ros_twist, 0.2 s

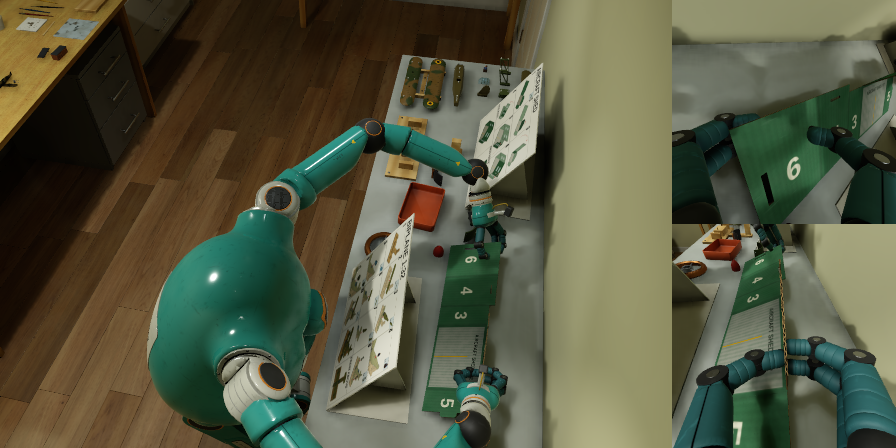R 547 -97 88, 27 81 -52, 96 -27 9, 0, tips 0 -6 129, 12 8 130, -12 8 129. L 631 257 63, 22 -67 -71, -59 -67 45, 45, tips 0 31 129, 12 -30 131, -12 -31 131. Base. Camera 244 -774 1393, -2 65 -76, 100 1 -2

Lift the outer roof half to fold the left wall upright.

right_twist: {linear: {x: 0.002, y: 0.002, z: -0.025}, angular: {x: -0.09, y: 0.04, z: 0.00}}
right_gripper: {position: 0.000}
right_thumb: {thumb_x: 0.000, thumb_y: 0.004, thumb_z: -0.007}
right_index: {index_x: 0.000, index_y: 0.000, index_z: 0.005}
right_middle: {middle_x: 0.000, middle_y: 0.000, middle_z: 0.005}
left_twist: {linear: {x: -0.009, y: -0.034, z: 0.139}, angular: {x: 0.02, y: 0.02, z: -0.02}}
left_gripper: {position: 0.046}
left_thumb: {thumb_x: 0.000, thumb_y: 0.000, thumb_z: 0.000}
left_index: {index_x: 0.000, index_y: 0.000, index_z: 0.000}
left_middle: {middle_x: 0.000, middle_y: 0.000, middle_z: 0.000}
cmd_vel: {linear: {x: 0.000, y: 0.000}, angular: {z: 0.00}}
